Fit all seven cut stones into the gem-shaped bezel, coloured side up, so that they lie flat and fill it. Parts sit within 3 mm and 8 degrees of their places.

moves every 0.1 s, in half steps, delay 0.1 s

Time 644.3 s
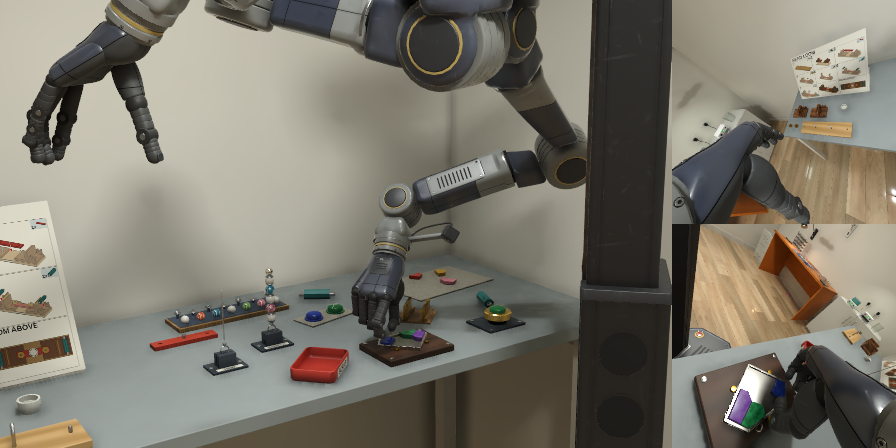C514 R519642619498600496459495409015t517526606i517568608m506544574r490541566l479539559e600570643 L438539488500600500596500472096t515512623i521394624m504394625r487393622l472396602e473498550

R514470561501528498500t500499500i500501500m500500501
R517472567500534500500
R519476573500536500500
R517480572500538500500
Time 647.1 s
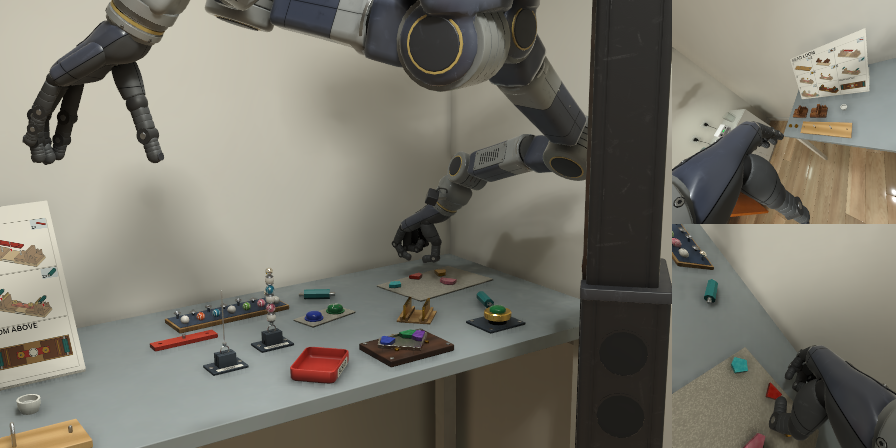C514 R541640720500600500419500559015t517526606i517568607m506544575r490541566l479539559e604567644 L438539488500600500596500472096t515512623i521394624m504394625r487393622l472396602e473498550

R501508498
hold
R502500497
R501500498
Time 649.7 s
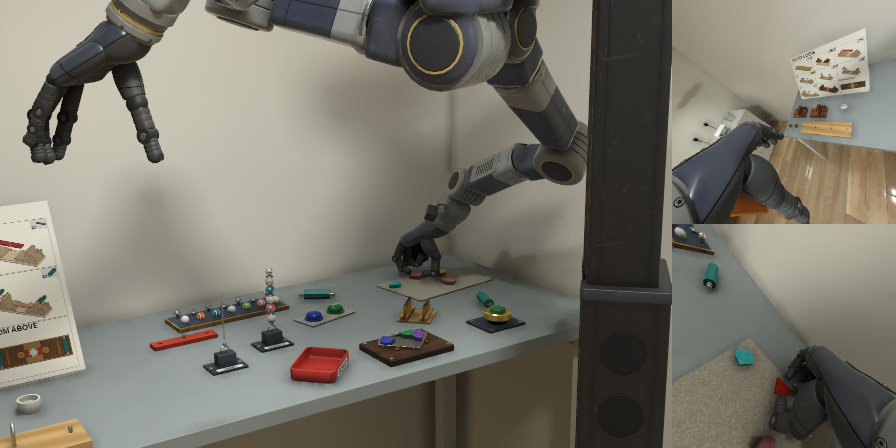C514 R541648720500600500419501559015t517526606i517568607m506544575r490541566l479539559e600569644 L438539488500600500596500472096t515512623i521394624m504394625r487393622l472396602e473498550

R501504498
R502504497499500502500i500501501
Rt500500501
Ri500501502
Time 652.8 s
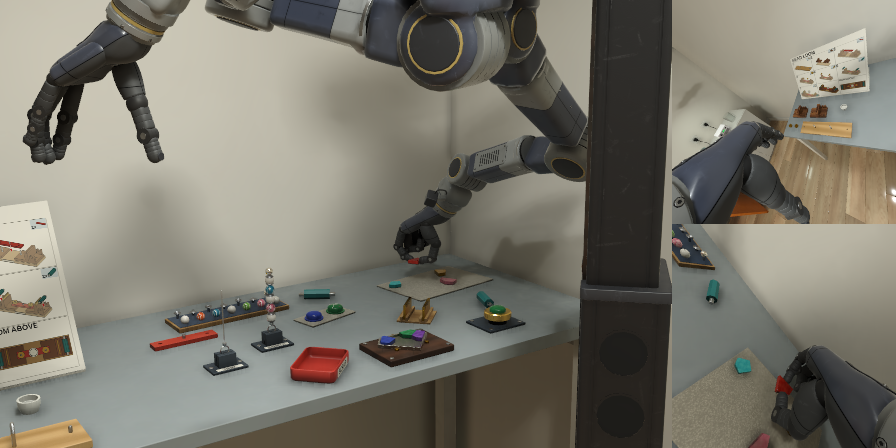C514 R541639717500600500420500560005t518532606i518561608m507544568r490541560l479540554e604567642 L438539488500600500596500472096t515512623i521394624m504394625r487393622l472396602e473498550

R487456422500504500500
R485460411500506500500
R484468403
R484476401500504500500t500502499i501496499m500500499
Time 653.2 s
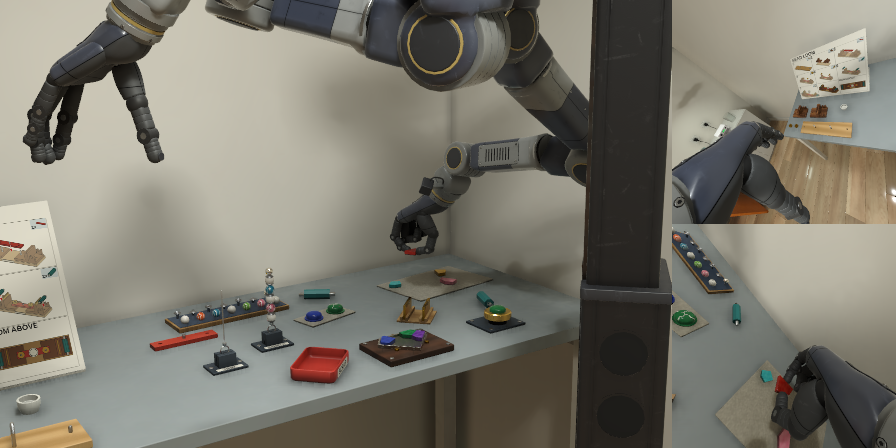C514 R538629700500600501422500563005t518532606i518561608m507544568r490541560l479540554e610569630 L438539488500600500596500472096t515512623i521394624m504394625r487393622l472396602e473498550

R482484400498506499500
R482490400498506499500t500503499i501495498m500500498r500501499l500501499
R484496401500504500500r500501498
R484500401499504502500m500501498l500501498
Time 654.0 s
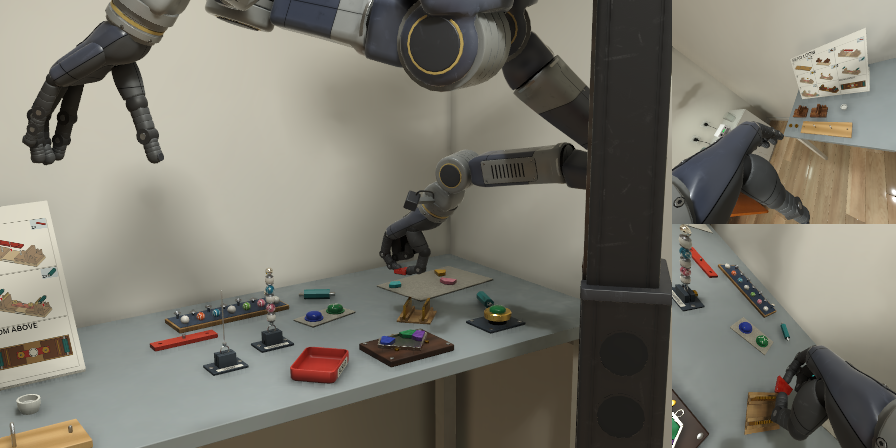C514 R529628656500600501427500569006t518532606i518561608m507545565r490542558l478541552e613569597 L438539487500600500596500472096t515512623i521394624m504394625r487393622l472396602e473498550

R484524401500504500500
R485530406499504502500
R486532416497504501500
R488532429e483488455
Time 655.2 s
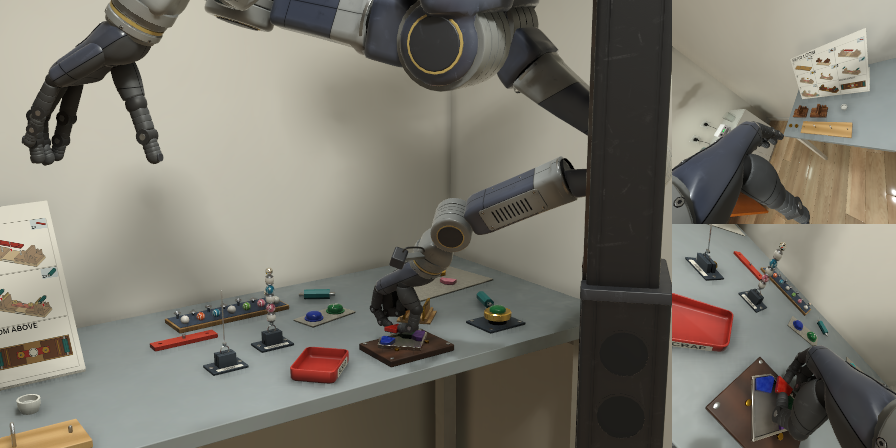C514 R523643624500600500431500572005t517532607i518561608m507544567r490542560l479540554e608563574 L438539487500600500596500472096t515512623i521394624m504394625r487393622l472396602e473498550

hold
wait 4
R503502502
hold
R502500501
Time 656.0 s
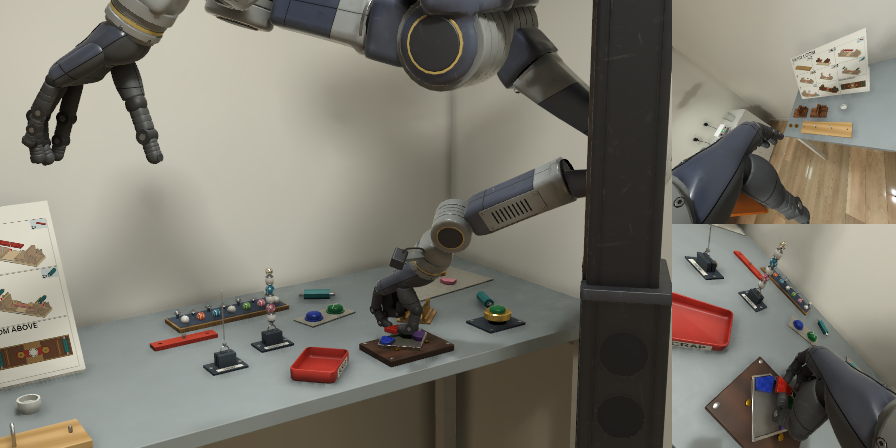C514 R523643624500600500431500572005t517532607i518561608m507544568r490542560l479540554e608563574 L438539487500600500596500472096t515512623i521394624m504394625r487393622l472396602e473498550

hold
hold
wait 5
Re503502507
Re512504522
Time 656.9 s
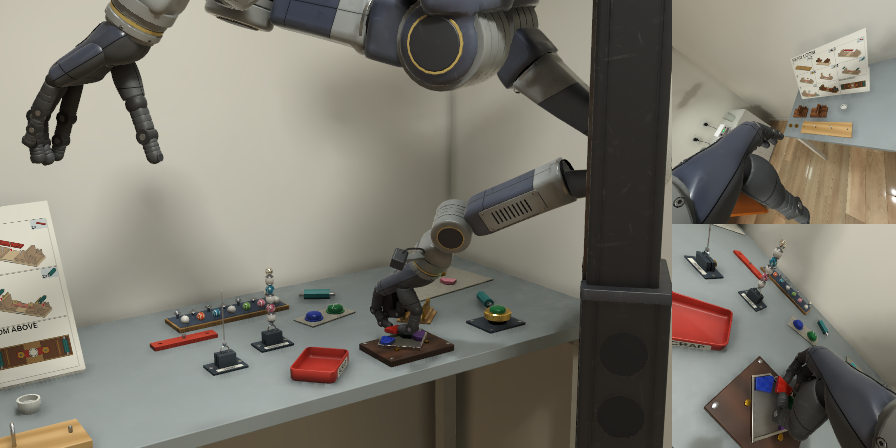C514 R523643624500600500431500572005t517532607i518561608m507544568r490542560l479540554e608563574 L438539487500600500596500472096t515512623i521394624m504394625r487393622l472396602e473498550

Re518506535
Re519508542
Re518508544
R502500501503502502500e512502526
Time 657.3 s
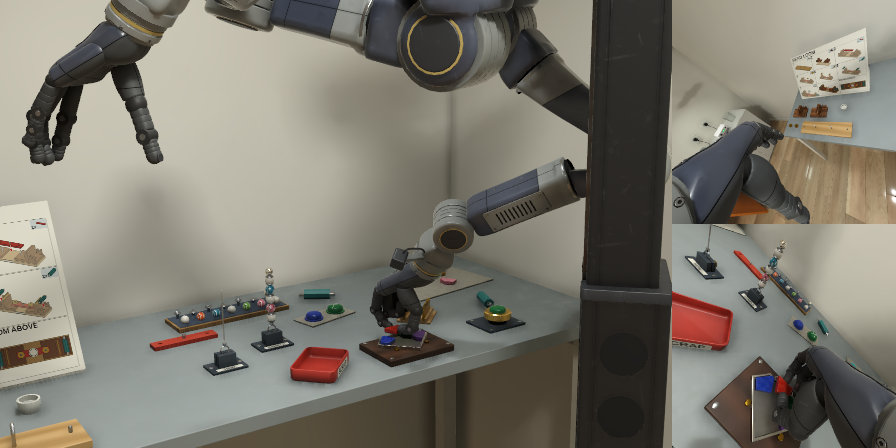C514 R523643624500600500430500572005t517532607i518561608m507544568r490542560l479540554e611564581 L438539487500600500596500472096t515512623i521394624m504394625r487393622l472396602e473498550

R503500499507506507500e501490487
R503500495512508512500e495484459
R503500495513508513500
R500500496510504511500
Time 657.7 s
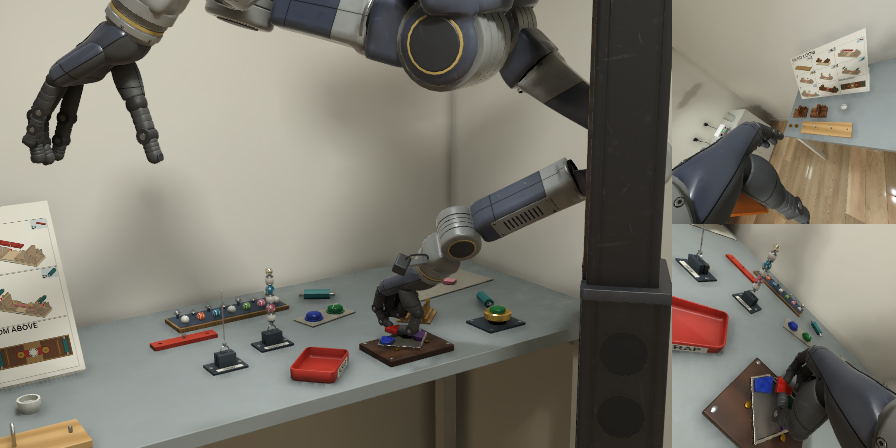C514 R523643624494600507434491575005t517532607i518561608m507544568r490542560l479540554e612563580 L438539487500600500596500472096t515512623i521394624m504394625r487393622l472396602e473498550

R501500498506502506500
hold
R502504501
R503506499
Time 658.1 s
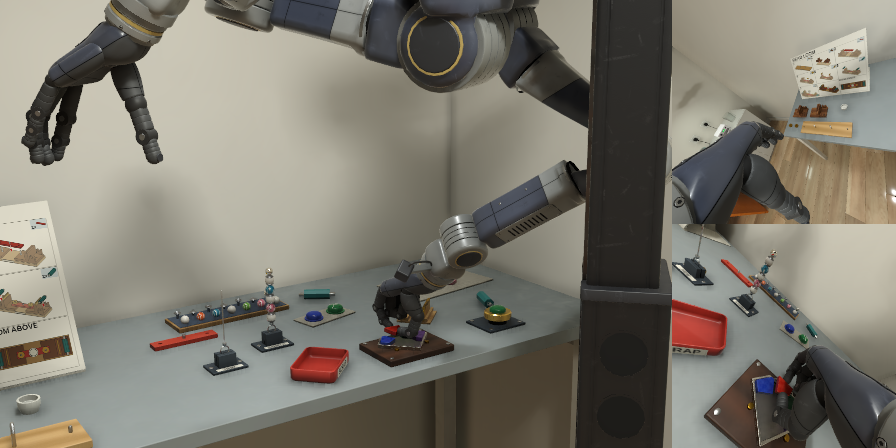C514 R523643624491599511436486575005t517532607i518561608m507544568r490542560l479540554e610561573 L438539487500600500596500472096t515512623i521394624m504394625r487393622l472396602e473498550

R503506499
R503504499e502502508
R503502499e502502508
R503502499e502500501
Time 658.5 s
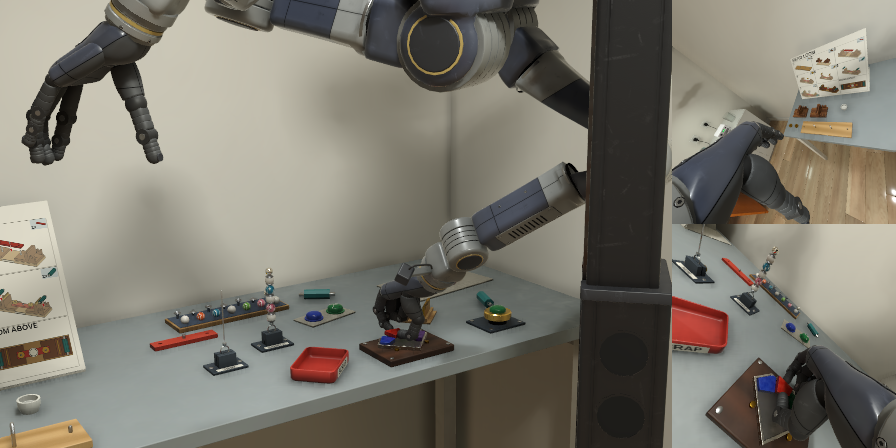C514 R523645624491599511436486575005t517532607i518561608m507544568r490542560l479540554e610561574 L438539487500600500596500472096t515512623i521394624m504394625r487393622l472396602e473498550

R503504499e498502499
R503504499t500501499i500498499e498502499
Rt500501500i500499500e498502499
R502500501t500498500i500501500
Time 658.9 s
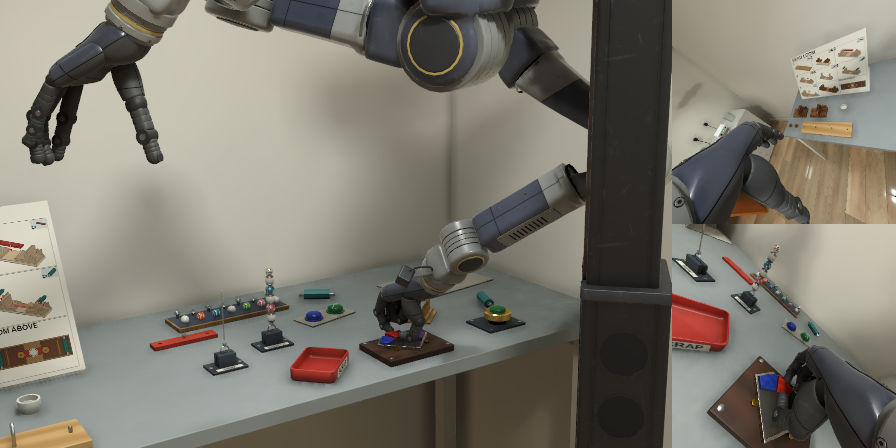C514 R523645623491599511436486575005t517532606i518561608m507544568r490542560l479540554e610561574 L438539487500600500596500472096t515512623i521394624m504394625r487393622l472396602e473498550

Rt500497500i500503500
Rt500496501i500504500
Rt500497500
Rt500499500m500500503r500500502l500500502
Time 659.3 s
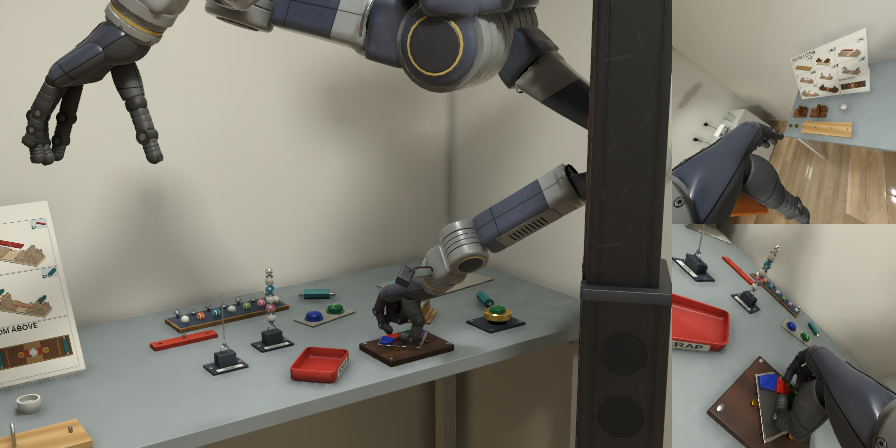C514 R523645623491599511436486575011t517528607i518565608m507544568r490542560l479540554e610561574 L438539487500600500596500472096t515512623i521394624m504394625r487393622l472396602e473498550

Rm500500505r500498503l500500503
Rr500499504
R498500503m500500503r500498503
Rm500500502r500500502l500500502
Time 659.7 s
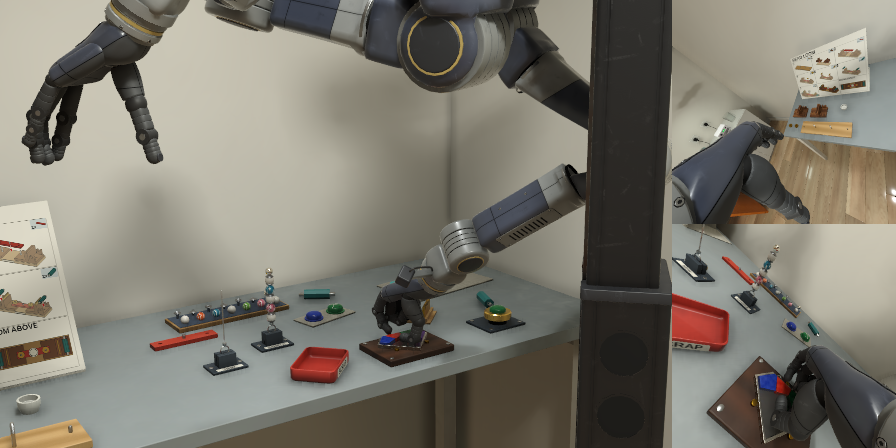C514 R523645624491599511436486575012t517528607i518565608m507544572r490541563l478540557e610561574 L438539487500600500596500472096t515512623i521394624m504394625r487393622l472396602e473498550

R500500504r500500502
hold
Rl500499501
R503498499i500500499
R504498498
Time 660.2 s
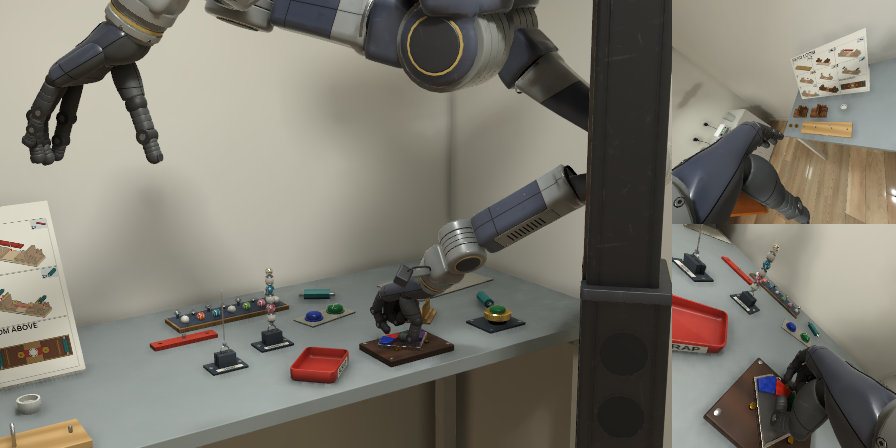C514 R523646624491599511436486575012t517528607i518566608m507544574r490540566l478540559e609562574 L438539487500600500596500472096t515512623i521394624m504394625r487393622l472396602e473498550

R505500496l501499500
hold
hold
hold
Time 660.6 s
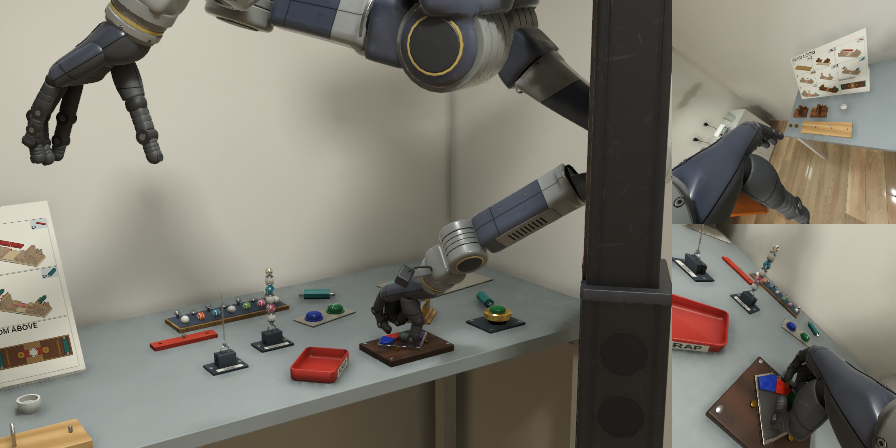C514 R523645624491599511436486575012t517528607i518565607m507544574r490540566l479539559e610561574 L438539487500600500596500472096t515512623i521394624m504394625r487393622l472396602e473498550

R502488501
R502480501498500499500
R508484495489500491500
R512494488480500483500
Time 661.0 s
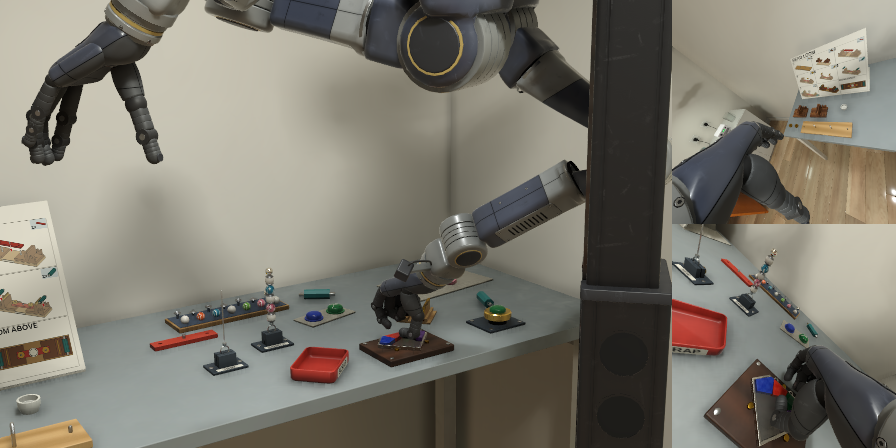C514 R523643624492599509436488576012t517528607i518565607m507544574r490540566l479539559e611561575 L438539487500600500596500472096t515512623i521394624m504394625r487393622l472396602e473498550

R512500484477500481500
R512502481477500481500
R507504488487500487500
R503504495496500495500
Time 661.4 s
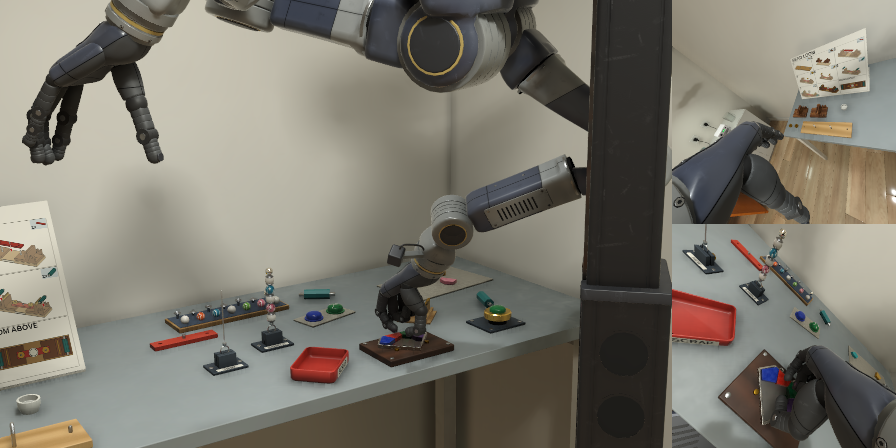C514 R526643620506600493435509576012t517528607i518565607m507544574r490540566l479539559e613564584 L438539487500600500596500472096t515512623i521394624m504394625r487393622l472396602e473498550

R502506497
R503506499
hold
hold
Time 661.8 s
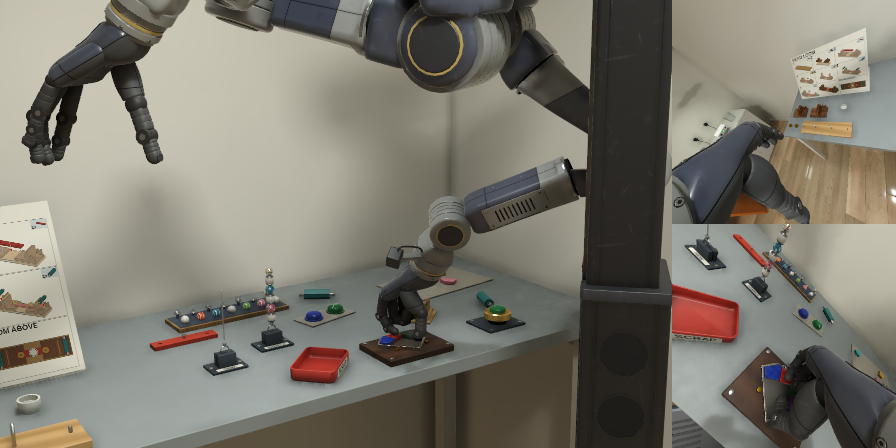C514 R526644619507599492435510576012t517528607i518565607m507544574r490540566l479539559e613565585 L438539487500600500596500472096t515512623i521394624m504394625r487393622l472396602e473498550

hold
R501500503i499501501
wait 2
R503500502
hold
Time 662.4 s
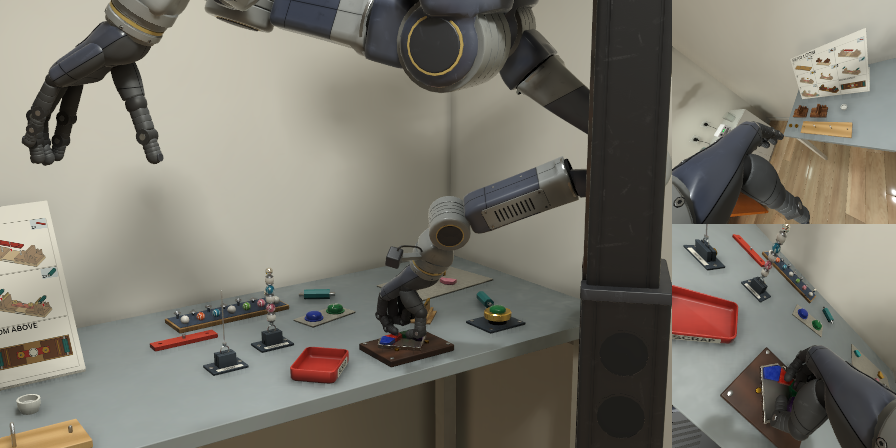C514 R526644620507599492435510576011t517528607i517565607m507544574r490540566l479539559e612565585 L438539487500600500596500472096t515512623i521394624m504394625r487393622l472396602e473498550

R502494501
R500488500
R492486505504500505500
R486488510508500510500
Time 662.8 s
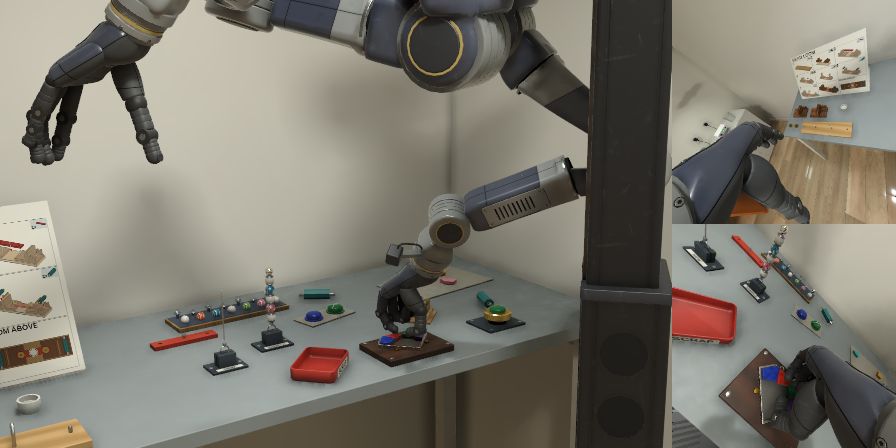C514 R526643620507599492435510576012t517528607i517566608m507544574r490540566l479539559e613565585 L438539487500600500596500472096t515512623i521394624m504394625r487393622l472396602e473498550

R488490512509500508500
R492492509507500507500
R495494504506500506500
R499498502
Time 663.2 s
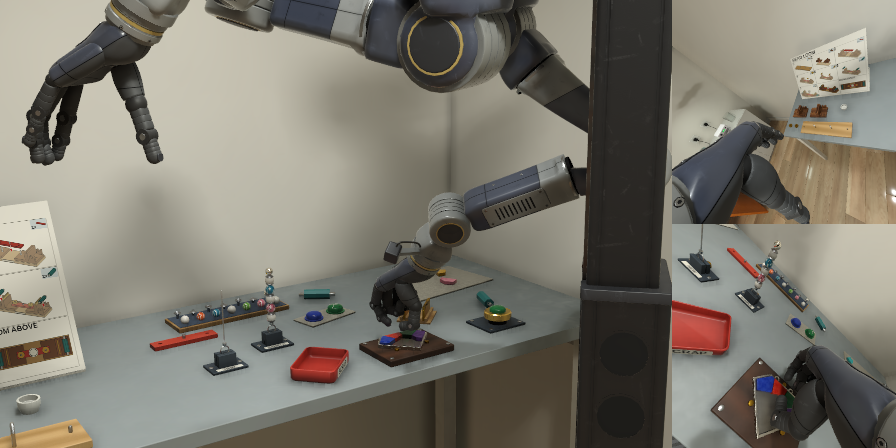C514 R523641622501600498435502576012t517528607i517566608m507544574r490540566l479539559e612565583 L438539487500600500596500472096t515512623i521394624m504394625r487393622l472396602e473498550

hold
hold
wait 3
R502490501t500496500i500503500
R501480506
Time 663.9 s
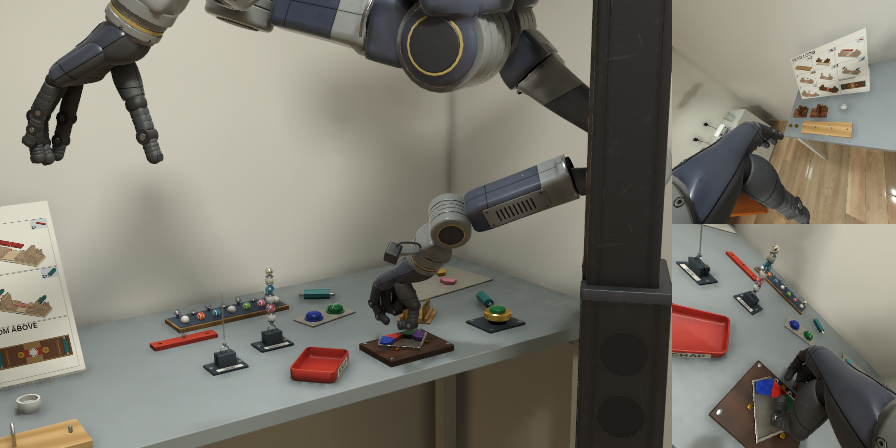C514 R523640623500600500435500576012t517528607i517566608m507544574r490540566l479539559e612564583 L438539487500600500596500472096t515512623i521394624m504394625r487393622l472396602e473498550

R507476516500506500500
R513474529500516500500
R516474543500524500500
R516476550500528500500
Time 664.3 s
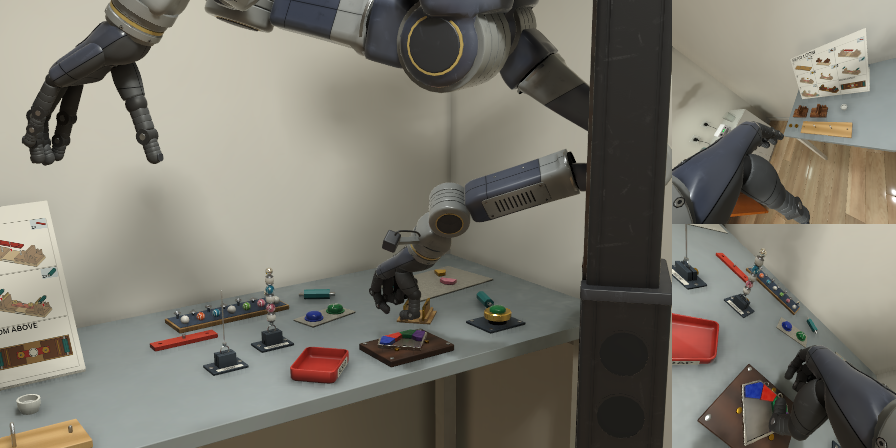C514 R524635626500600500439500579017t517524607i517569608m507544574r490540566l479539559e613564582 L438539487500600500596500472096t515512623i521394624m504394625r487393622l472396602e473498550

R519478557500534500500
R522480560500538500500
R520484562500538500500
R520486559500538500500
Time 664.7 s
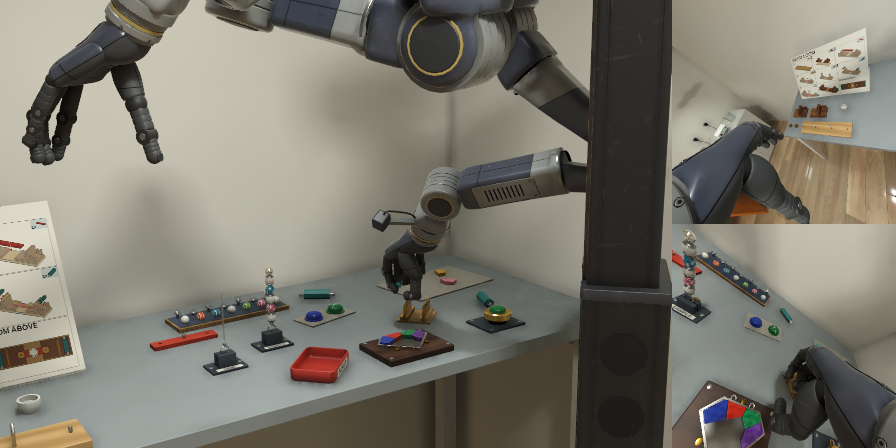C514 R527631638500600499461500592017t517524607i517569608m507544574r490540566l479539559e608566578 L438539487500600500596500472096t515512623i521394624m504394625r487393622l472396602e473498550

R520488559502538501500
R518490558503538499500
R519492557501538498500
R520494555500538500500
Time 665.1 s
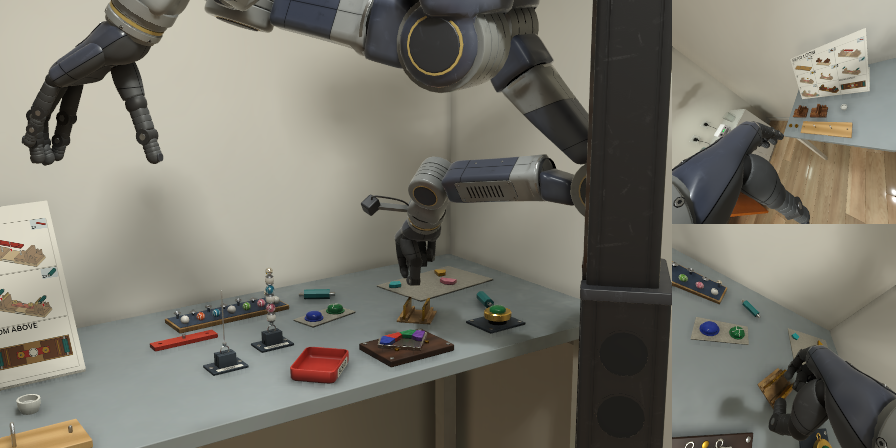C514 R531628651500600500489500599017t517524607i517569608m507544574r490540566l479539559e598573577 L438539487500600500596500472096t515512623i521394624m504394625r487393622l472396602e473498550

R519494554500538500500
R519494554500538500500
R519498554500538500500
R519498554500538500500
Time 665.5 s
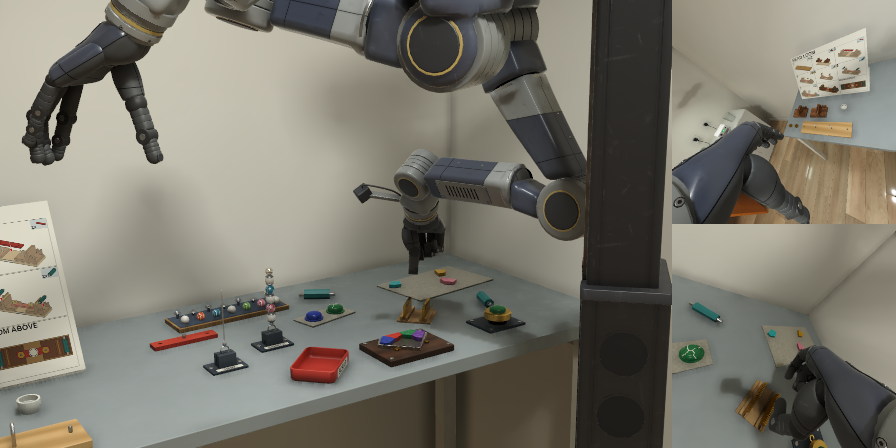C514 R535627663500600500519500598017t517524607i517569608m507544574r490540566l479539559e587580581 L438539487500600500596500472096t515512623i521394624m504394625r487393622l472396602e473498550

R519498554501538498500
R517500553501538498500
R518502551500538500500
R520502552500538500500
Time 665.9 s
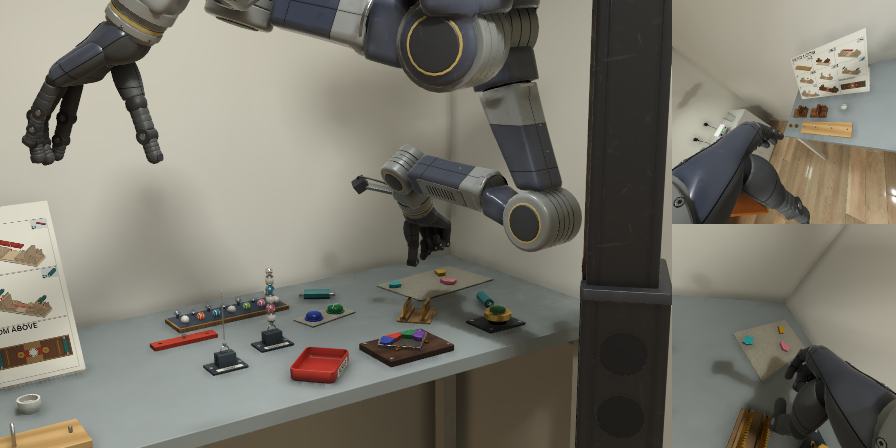C514 R539627675500600500546500589017t517524607i517569608m507544574r490540566l479539559e577586591 L438539487500600500596500472096t515512623i521394624m504394625r487393622l472396602e473498550

R519502554500538500500
R519504554500538500500
R519506554500538500500
R519506554500538500500
